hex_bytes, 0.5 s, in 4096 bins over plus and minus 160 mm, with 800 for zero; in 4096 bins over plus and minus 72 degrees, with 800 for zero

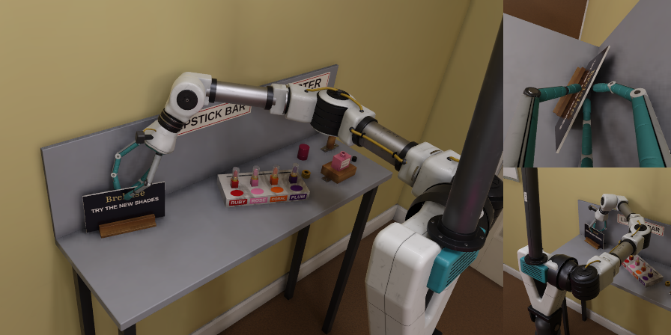R -226 751 945, -47 86 -18, -44 -5 90, 24, tips 0 -19 199, 16 9 200, -16 9 200. Base. Camera 858, 6 56 82, 99 -11 0

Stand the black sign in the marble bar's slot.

80A7F2804800800800EC78008387EA7AD7CE7E585B7D17E5800800800
